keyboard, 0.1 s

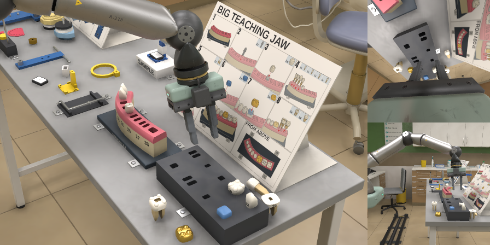R 39 676 952, 19 96 -20, 93 -11 34, 34. Camera 809, 0 56 83, 100 0 0

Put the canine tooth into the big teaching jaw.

> d12 f2 s17 k3 q2 l1
